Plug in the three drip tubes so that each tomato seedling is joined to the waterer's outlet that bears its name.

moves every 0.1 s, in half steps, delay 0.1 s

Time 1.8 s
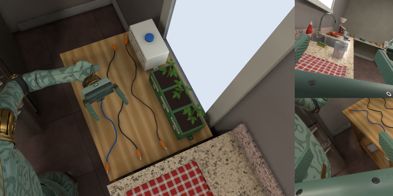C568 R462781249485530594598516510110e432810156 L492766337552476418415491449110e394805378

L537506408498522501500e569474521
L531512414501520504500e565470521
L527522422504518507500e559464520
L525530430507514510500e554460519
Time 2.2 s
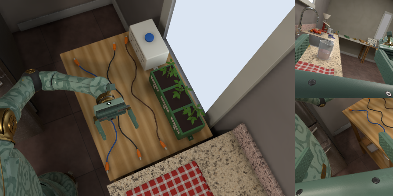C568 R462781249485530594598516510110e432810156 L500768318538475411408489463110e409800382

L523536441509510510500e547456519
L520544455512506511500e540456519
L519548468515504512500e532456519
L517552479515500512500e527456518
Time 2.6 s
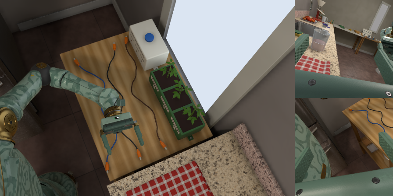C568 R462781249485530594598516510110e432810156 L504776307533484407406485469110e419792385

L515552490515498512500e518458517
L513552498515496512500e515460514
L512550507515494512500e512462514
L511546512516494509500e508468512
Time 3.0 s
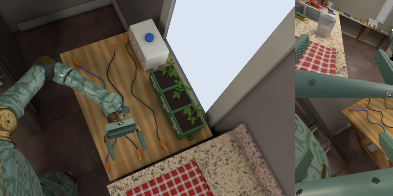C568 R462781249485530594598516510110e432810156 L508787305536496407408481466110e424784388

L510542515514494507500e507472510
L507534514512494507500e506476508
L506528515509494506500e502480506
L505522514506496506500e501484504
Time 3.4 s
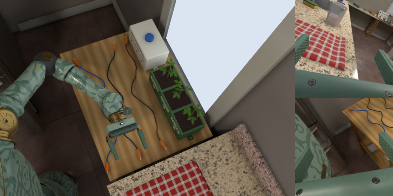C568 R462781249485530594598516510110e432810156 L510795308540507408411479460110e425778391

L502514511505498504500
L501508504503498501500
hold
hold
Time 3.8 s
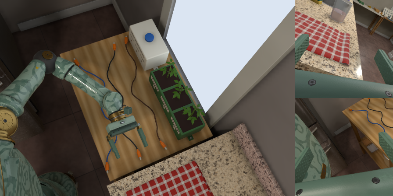C568 R462781249485530594598516510110e432810156 L511798309541510410412478457110e425776391

hold
hold
hold
L497498499
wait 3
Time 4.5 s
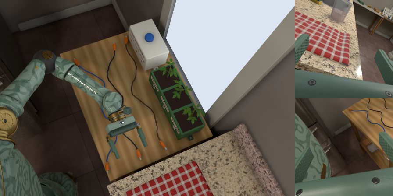C568 R462781249485530594598516510110e432809156 L510798309541510410412479457110e425776391

B500503499
B500510498
B499520496
B499530494
B499538492
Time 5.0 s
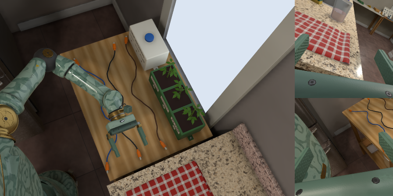C568 R461781252486530594598516510110e431809159 L510798312541510409412479458110e425776395

B498544491
B498549490
B498552489
B499552489
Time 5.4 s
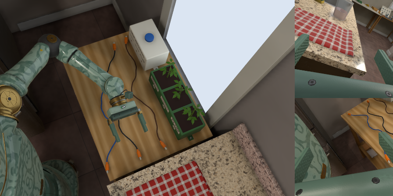C568 R460781268488530595598516507110e427810176 L510798327539510408411479460110e427776412

B499551490
B499548490
B498543491
B498536493
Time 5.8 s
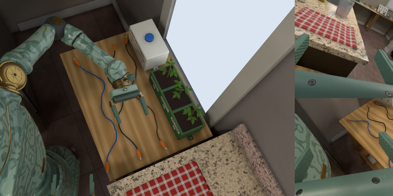C568 R459781288491530595599516504110e423810196 L511798345536510407410479463110e431776432

B499528495
B500519496
B500509498
hold
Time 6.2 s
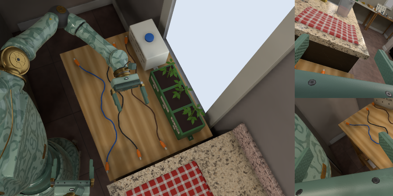C568 R458781299493531595599516502110e421809208 L511798356534510406409479465110e433776444

hold
hold
hold
L507510497504498499460
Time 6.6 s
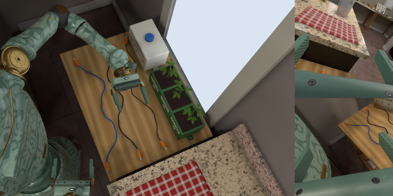C568 R458781299493530595599516502110e421809209 L511798355534510406409479465110e433776444

L517522489510496500460
L532544477515494503460
L547562470520492502464
L558578464521492501500
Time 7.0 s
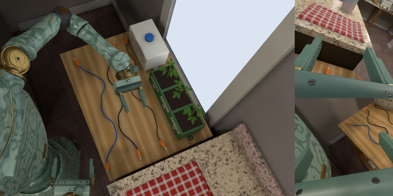C568 R458781299493530595599516502110e421809209 L515803353536516408410480461070e436777442

L561586461524492501500
L561590461522492502500
L560590463522490502500
L559594465524490501500
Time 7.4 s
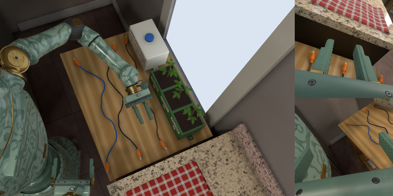C568 R458781299493530595599516502110e421809209 L528820345540530414412486454034e449782432

L557594469524490501500
L554594472524490501500
L550592476524490501500
L540582483521492501500
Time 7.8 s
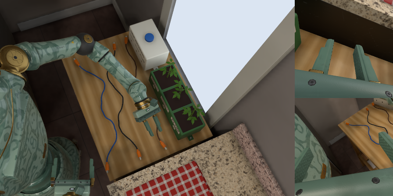C568 R458781299493530595599516502110e421809209 L540840338545544422416493447034e459787417

L531568488520492502500
L521546494514494502500
L512528498508496501500
L503516500
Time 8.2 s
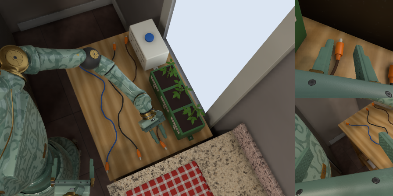C568 R458781299493530595599516502110e421809209 L547854335548553430418499443034e465790404

hold
hold
hold
L502502499
L505506493
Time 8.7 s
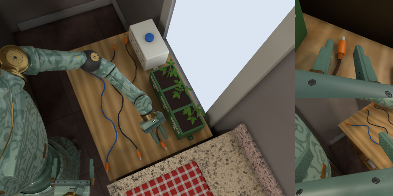C568 R458781299493530595599516502110e421809209 L548856335549555432419500442034e465791402

L508514488
L510520484
L509526485502500499500
L508526488
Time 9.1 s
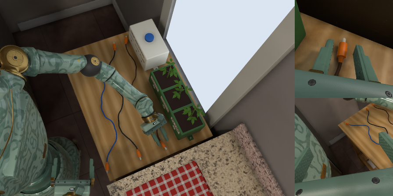C568 R458781299493530595599516502110e421809209 L549859333548555432419500442034e465793396

L505522493
L500514497
L500506500
L500502500
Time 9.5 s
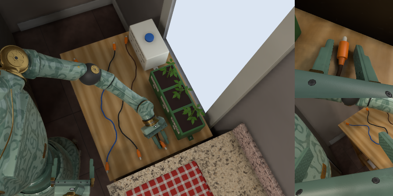C568 R458781299493530595599516502110e421809209 L550863331549555432419500442034e465796389

hold
hold
L500500500500500500466
hold
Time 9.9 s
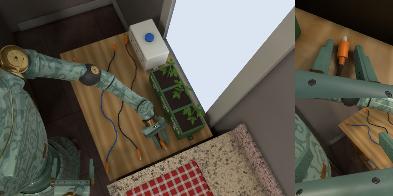C568 R458781299493530595599516502110e421809209 L550863331549555432419500442034e465796389

hold
hold
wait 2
L500498500500498500500
L500496503500494500500
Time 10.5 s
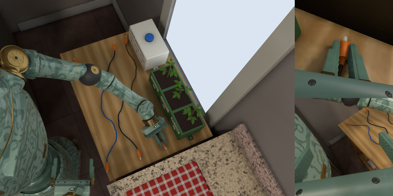C568 R458781299493530595599516502110e421809209 L551863331549555432419500442015e465796389

L502490506502484499500
L505484506502472499500
L504480505499466498500
L502478506499464498500
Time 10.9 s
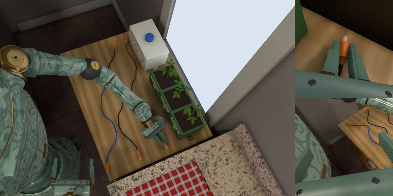C568 R458781299493530595599516502110e421810209 L551862332558555440428501431015e465794394

L502478509499464498500e537434504
L503480516500462500500
L501484517500462500500
L501484517500462500500
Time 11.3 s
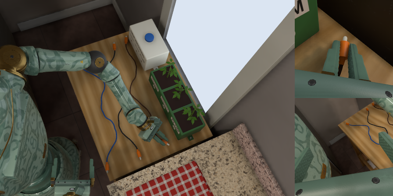C568 R458781299493530595599516502110e421810209 L551858334572554457448500414015e471782397

L500484516500462500500
L498484517500462500500
L498486517502462499500
L498486520502462499500
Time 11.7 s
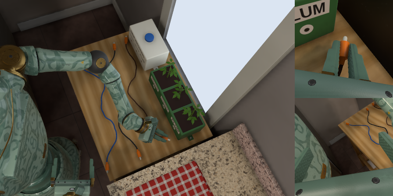C568 R458781299493530595599516502110e421810209 L551855338581554478474500404015e473778395

L499490521500462500500
L500492523500462500500e501508479
L503498523500462500500e501514469
L505502522500462500500e500520464
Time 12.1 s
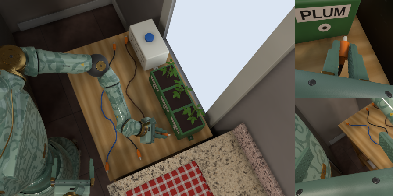C568 R458781299493530595599516502110e421809209 L551853342584554501501501400015e474780392

L509506521502462499500e496524457
L508508517500462497500e496524450
L506506513499464498500
L503504510500468500500
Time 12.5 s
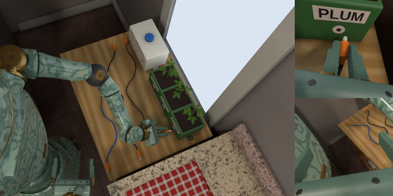C568 R458781299493530595599516502110e421809209 L553854346581554524528500404015e473784383

L503502507500478500500
L502502503500488500500
hold
hold
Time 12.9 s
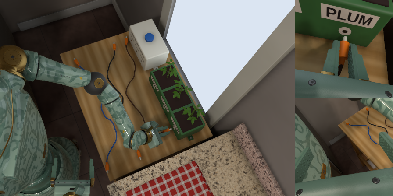C568 R458781299493530595599516502110e421809209 L554855347577554535541501409015e472787375

hold
L501500504
L506500508
L510500510
L511500507
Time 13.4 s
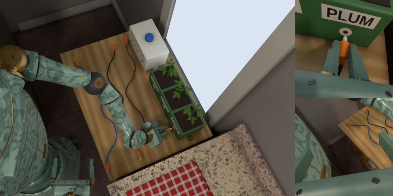C568 R458781299493530595599516502110e421809209 L554855348577554535541501409015e472787375

L512498506
L512498506
L512498506
L512498506
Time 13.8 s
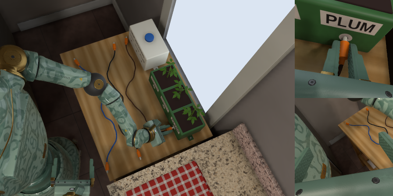C568 R458781299493530595599516502110e421809209 L557856350577554535541501409015e472787374

L513496507500500497500
L516494507502500496500
L517494509
L519494511502500496500
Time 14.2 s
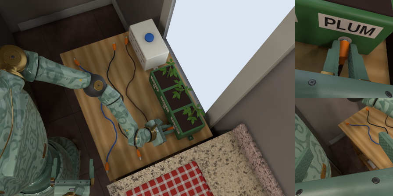C568 R458781299493530595599516502110e421809209 L559856350577554534541501409015e472787373

L523494512
L522492511
L527492514502500493500
L531492516
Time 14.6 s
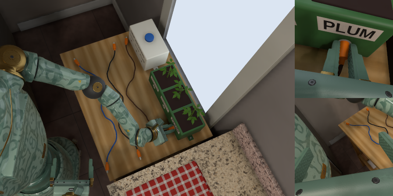C568 R457780299493530595599516502110e421809209 L560856351576555534541501409015e472787371

hold
L528492516
L519494511502500493500
L507494505501500494500
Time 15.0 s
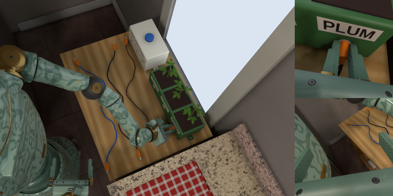C568 R457780299493530595599516502110e421809209 L560856351576555535541501409015e471787371

L498496501
L494496499500500497500
L493496498
hold
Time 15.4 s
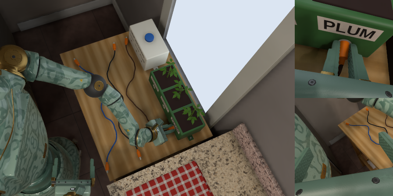C568 R459781299493530595599516502110e421809209 L560856351577554534541500409015e472787373

hold
L496496498502500499517
L497494500
L492486499500500500500
L487476503
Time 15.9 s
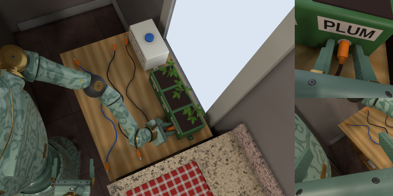C568 R458781299493530595599516502110e421809209 L559855350577553535541501409032e472787373

L473466524
L456462548e507470595
L446468574
L444480591
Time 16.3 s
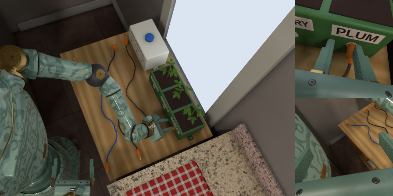C568 R458781299493530595599516502110e421810209 L554849355577553534540500409032e473783386

L446490599501498502500
L446496602501494502500
L446500605500486500500
L445502608500476500500e464492567
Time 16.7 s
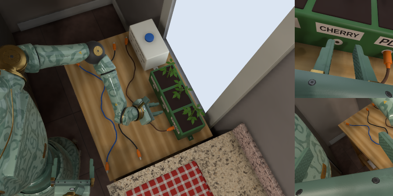C568 R458781299493530595599516502110e421810209 L543846374577554535542501409032e468779408

L445504608500470500500e467494557
L445504608500468500500e464496552
L444506609500468500500e463498550
L447506609500468500500
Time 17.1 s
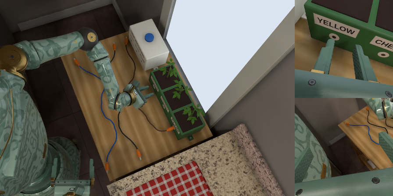C568 R458781299493530595599516502110e421810209 L531847396569554549558500419032e461778421

L447508607500468503500
L448508605500466503500
L447510607500466500500
L447510607500468500500
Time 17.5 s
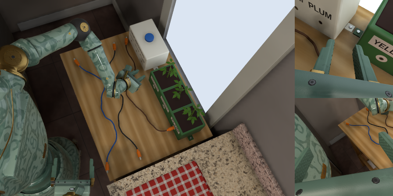C568 R458781299493530595599516502110e421810209 L520848419555555563575500434032e452777431

L447510607500468500500e468486531
L448512605500468500500
L450512601500468500500
L452514597498468501500
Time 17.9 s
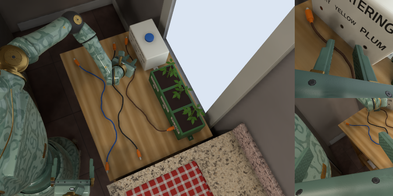C568 R458781299493530595599516502110e421810209 L509851441539555574588500453032e445775437

L459514584498470501500
L468516566500474500500
L483514542500482500500
L493512523
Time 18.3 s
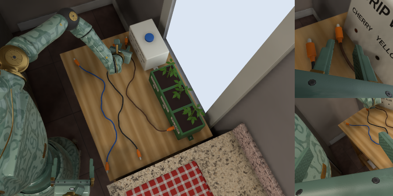C568 R458781299493530595599516502110e421810209 L501854459522556580596500473032e441775440

L499506511500498500500
hold
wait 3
L500502503
L501506507
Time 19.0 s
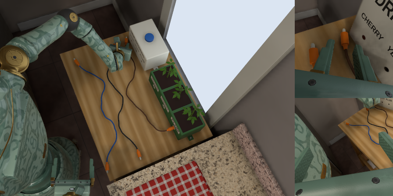C568 R458781299493530595599516502110e421810209 L500856463519556581597500477032e441776440

L504514515500498500500
L506520521
L506526521
L503528516498500501500
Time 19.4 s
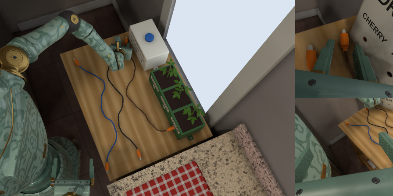C568 R458781299493530595599516502110e421810209 L501858465518555581598500478032e443777438

L500522510
L501514504
L500508500
hold
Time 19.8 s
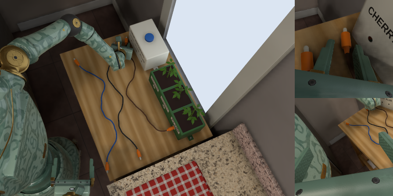C568 R458781299493530595599516502110e421810209 L502863468518556581598501478032e444780436

hold
hold
L498498501500500500476
hold
L500498500
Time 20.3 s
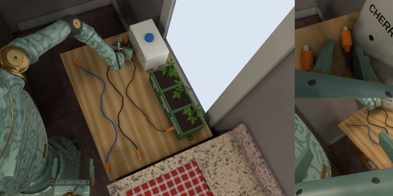C568 R458781299493530595599516502110e421810209 L502864468518556581598501478017e444780436

hold
hold
L500500500500500500497
L498498497
L495498494
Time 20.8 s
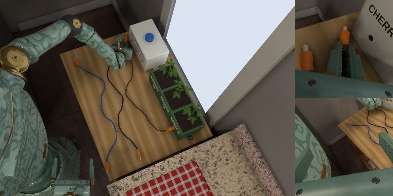C568 R458781299493530595599516502110e421810209 L502864468518556581598501478008e444780436

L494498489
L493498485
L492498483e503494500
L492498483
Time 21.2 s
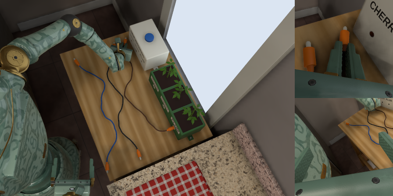C568 R458781299493530595599516502110e421810209 L501863466518556581598501478008e443780436

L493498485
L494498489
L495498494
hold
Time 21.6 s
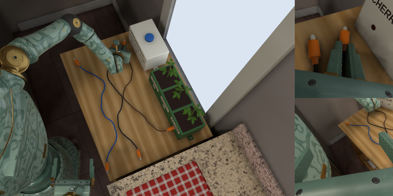C568 R458781299493530595599516502110e421810209 L499863463518556581598501478008e444779437

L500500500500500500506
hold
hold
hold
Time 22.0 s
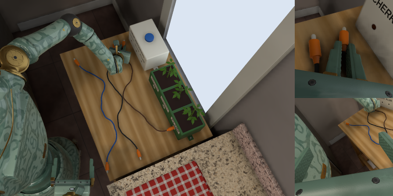C568 R458781299493530595599516502110e421810209 L499863463518556581598501478008e444779437

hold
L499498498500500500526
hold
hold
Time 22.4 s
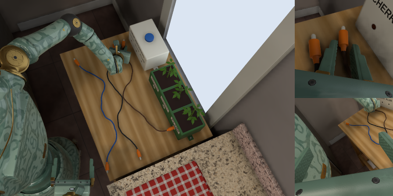C568 R458781299493530595599516502110e421810209 L499863463518556581598501478034e444779437

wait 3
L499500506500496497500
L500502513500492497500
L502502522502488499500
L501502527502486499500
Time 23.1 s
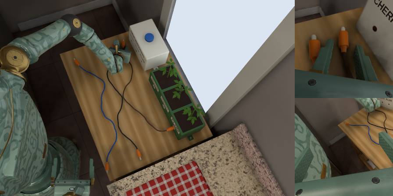C568 R458781299493530595599516502110e421810209 L499863464516556581598500481034e444780436

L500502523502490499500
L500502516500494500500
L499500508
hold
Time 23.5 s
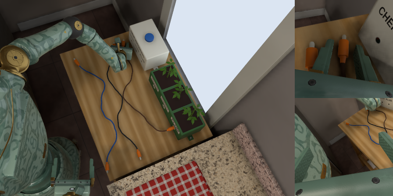C568 R458781299493530595599516502110e421810209 L499864468510555583599499488034e445781434

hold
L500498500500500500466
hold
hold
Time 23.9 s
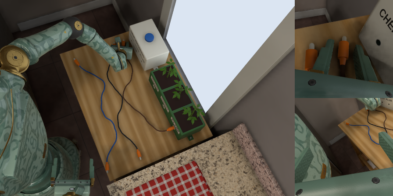C568 R458781299493530595599516502110e421810209 L500864469510555583599499488019e446781434

hold
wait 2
L500494497500502500500
L501486494500506500500
L503474488500518500500
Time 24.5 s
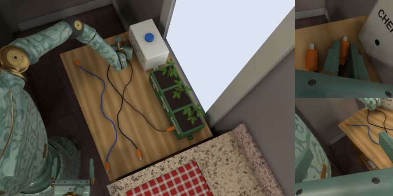C568 R458781299493530595599516502110e421810209 L500863468511555583599499487015e445781435

L508468478502530499500
L511468466502536499500
L515472455500540500500
L517478448500540500500
